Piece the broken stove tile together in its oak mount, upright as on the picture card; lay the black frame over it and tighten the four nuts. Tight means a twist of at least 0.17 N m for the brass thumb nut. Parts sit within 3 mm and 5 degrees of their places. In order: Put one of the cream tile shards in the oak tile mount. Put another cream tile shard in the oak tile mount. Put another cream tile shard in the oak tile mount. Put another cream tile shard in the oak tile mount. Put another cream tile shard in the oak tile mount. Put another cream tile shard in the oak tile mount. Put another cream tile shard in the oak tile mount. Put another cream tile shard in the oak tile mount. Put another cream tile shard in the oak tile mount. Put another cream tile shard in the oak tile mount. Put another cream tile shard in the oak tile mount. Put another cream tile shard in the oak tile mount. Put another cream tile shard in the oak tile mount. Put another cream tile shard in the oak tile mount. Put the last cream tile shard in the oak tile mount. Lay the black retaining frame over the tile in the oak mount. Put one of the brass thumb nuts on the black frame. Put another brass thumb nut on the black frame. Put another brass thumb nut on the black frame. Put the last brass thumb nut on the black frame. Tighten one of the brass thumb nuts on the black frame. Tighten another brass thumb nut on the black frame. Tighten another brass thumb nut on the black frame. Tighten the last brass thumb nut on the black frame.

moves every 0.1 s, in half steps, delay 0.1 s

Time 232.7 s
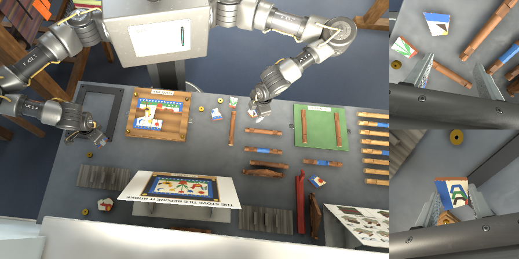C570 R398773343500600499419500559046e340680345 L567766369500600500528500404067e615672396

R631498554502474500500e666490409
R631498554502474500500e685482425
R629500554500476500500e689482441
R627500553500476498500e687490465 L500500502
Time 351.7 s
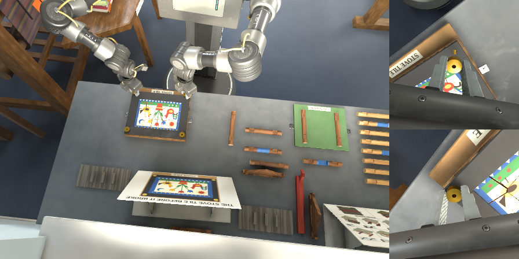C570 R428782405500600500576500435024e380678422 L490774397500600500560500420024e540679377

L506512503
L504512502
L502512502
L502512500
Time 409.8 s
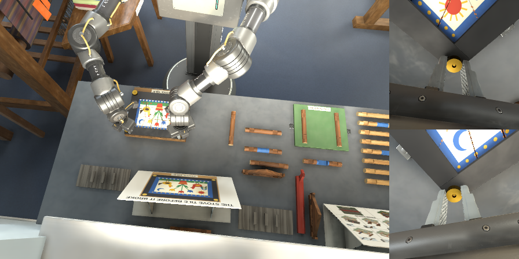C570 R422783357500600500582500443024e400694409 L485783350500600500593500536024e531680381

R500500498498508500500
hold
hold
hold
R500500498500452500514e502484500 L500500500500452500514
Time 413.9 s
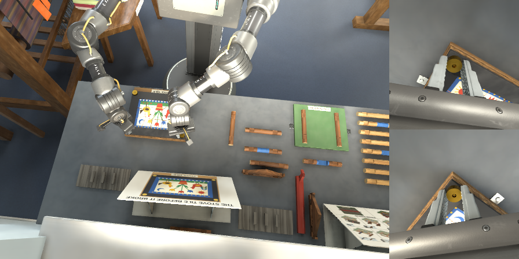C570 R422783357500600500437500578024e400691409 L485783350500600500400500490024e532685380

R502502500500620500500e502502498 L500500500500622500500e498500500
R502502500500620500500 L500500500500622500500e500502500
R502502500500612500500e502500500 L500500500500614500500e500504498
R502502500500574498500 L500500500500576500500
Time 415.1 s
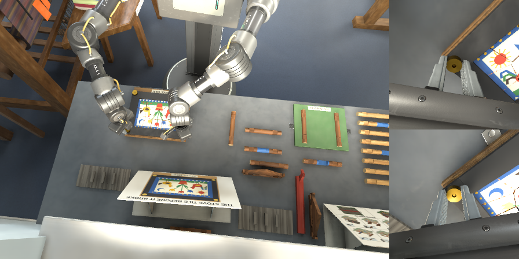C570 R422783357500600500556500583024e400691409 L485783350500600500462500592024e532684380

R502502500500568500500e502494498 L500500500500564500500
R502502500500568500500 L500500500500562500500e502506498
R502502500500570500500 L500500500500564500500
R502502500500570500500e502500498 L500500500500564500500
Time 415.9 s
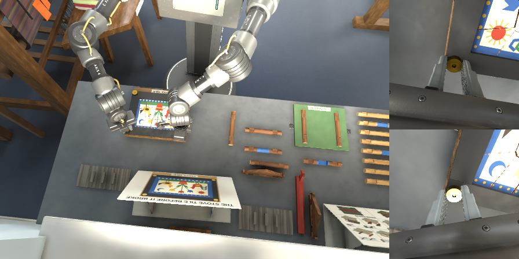C570 R422783357500600500591500542024e400691409 L485783350500600500512500599024e532685380

hold
L500500500500524500500
L500500500500548500500e500500500
L500500500500560502500
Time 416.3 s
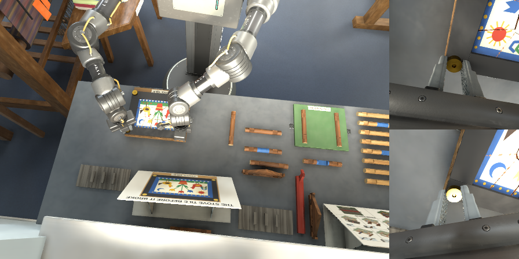C570 R422783357499600500590500543024e400691408 L485783350500600500516500599024e532684380

L500500500500562502500e502502498
L500500500500564500500
L500500500500564500500
L500500500500564500500
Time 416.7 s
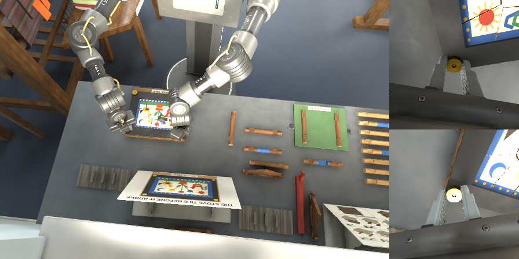C570 R422783357499600500590500543024e401690408 L485783350500600500555500584024e532684380

L500500500500560500500
L500500500500546500500
L500500500500500500500
hold
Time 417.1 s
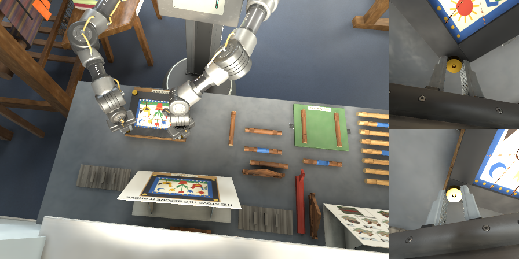C570 R422783357499600500590500543024e401690408 L485783350500600500583500556024e531682381

hold
hold
hold
L500500500500490500514
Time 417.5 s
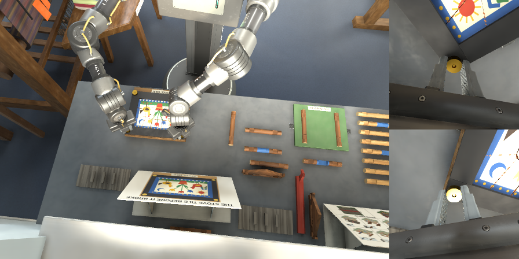C570 R422783357499600500590500543024e401690408 L485783350500600500579500562024e531682381

L500500500500450500509
R500502500 L500500500500406500500
L500500500500380500500
L500500500500374500500
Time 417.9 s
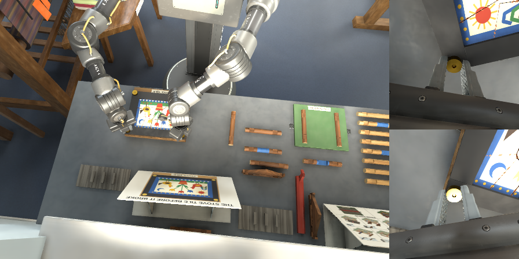C570 R422783357499600500590500543024e401690408 L485783350500600500547500588024e532684380

L500500500500374500500
R500502500500504500500 L500500500500386500477
R500502500500518500500 L500500498500446500500
R500502500500534500500 L500500500500516500500
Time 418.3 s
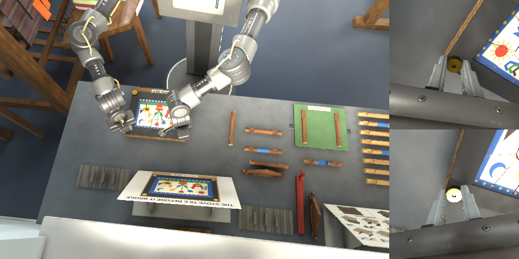C570 R422783357499600500591501542024e401690408 L485783350500600500470500595024e533690380

R500502500500544500500e502500498 L500500500500558500500
R500502500500548500500 L500500500500570500500
R500502500500548500500 L500500500500570500500
R500502500500548500500e500504500 L500500500500568500500
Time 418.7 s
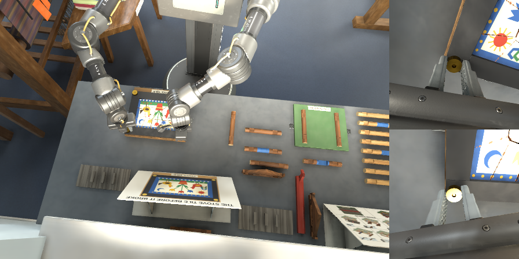C570 R422783357499600500599501514024e401691408 L485783350500600500506500600024e533688380

R500500500500548498500e498494502 L500500500500568500500
R500500500500548500500 L500500500500568500500
R500500500500548500500 L502500500500568500500
R500500500500544500500 L500500500500564500500
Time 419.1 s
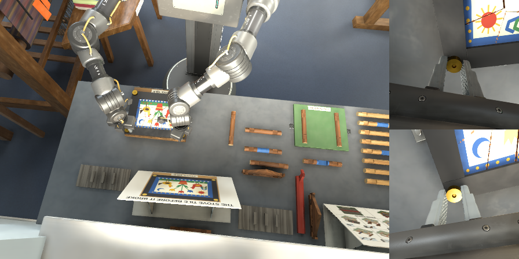C570 R422783357500600500598500481024e401691408 L485783350500600500550500587024e532685380

R500500500500530500500 L500500500500544500500
Re502496498
hold
hold
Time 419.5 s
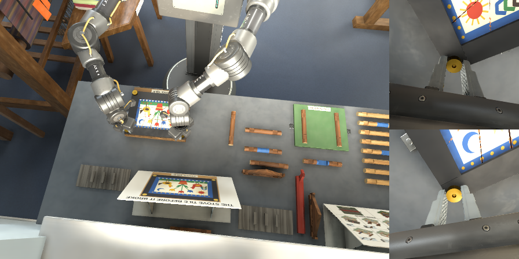C570 R422783357500600500594500465024e401692409 L485783350500600500569500572024e531683380

hold
R500500500500500500514 L500500500500500500514
R500500500500500500512 L500500500500500500512
hold
hold
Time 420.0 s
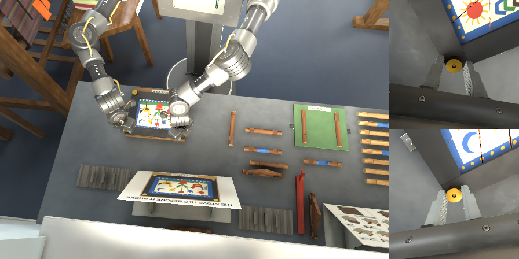C570 R422783357500600500594500465032e401691409 L485783350500600500570500572037e531683380

hold
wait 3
R500478500500492500500 L500476500500494500500
R500448500500482500540e494452501 L502448500500488500540
R501406506498470500540e485412505 L501408506498480500540
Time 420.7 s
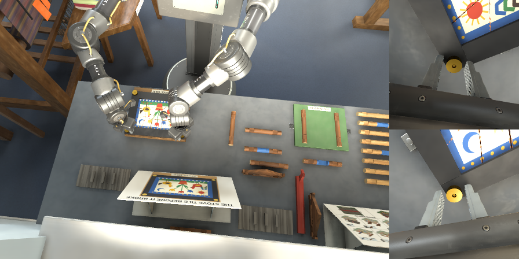C570 R422782357500600500594500467036e401691409 L485782350500600501569500573036e531682380

R503380514500464500540e483394512 L503382514500474500540e531420495
R502374520500466500540e484390518 L504374521500476500540
R502388524502472500540e488404523 L505388525502480500540
R502412518502480500527e494420519 L502412518500486500531
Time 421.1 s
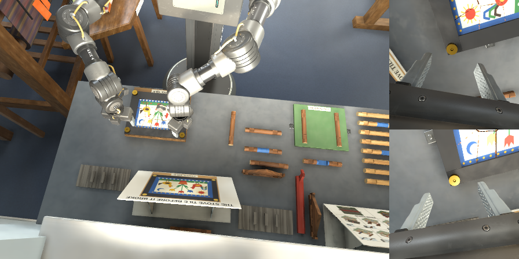C570 R423762359500600500599500488083e397672411 L486761352500600500557500582079e537668379

R501442514502488500500e501442514 L501442514502490500500
R499472506e501468508 L499472508
R500490502
R500500500500500500500
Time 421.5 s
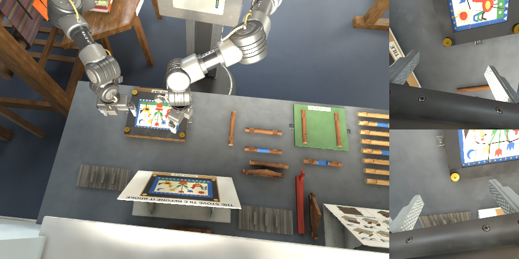C570 R423748362500600500600500498110e397660414 L486748355499600500550500586110e540659380

hold
hold
hold
L502500500
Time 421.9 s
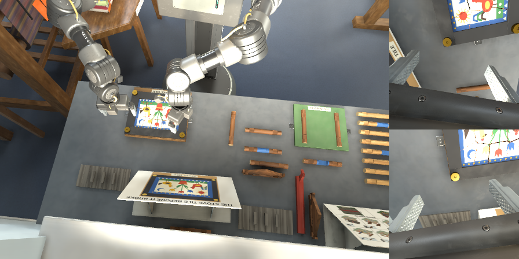C570 R423748362500600500600500498110e397659414 L486748355499600500550500586110e540659380

hold
hold
hold
hold
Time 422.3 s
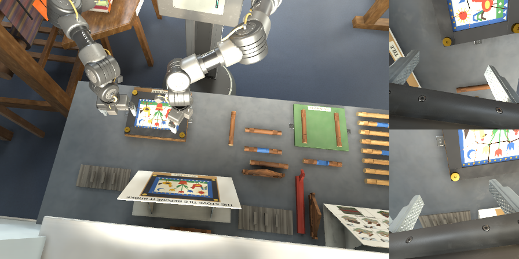C570 R423748362500600500600500498110e397659414 L486748355499600500551500586110e540659380

hold
hold
hold
hold
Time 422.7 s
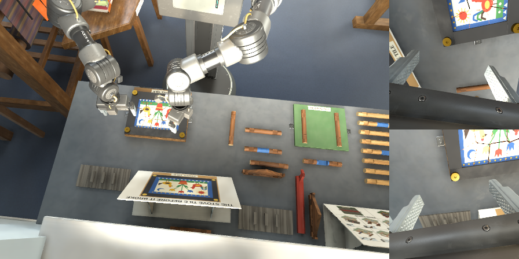C570 R423748362500600500600500498110e397659414 L486748355499600500551500586110e540659380

done
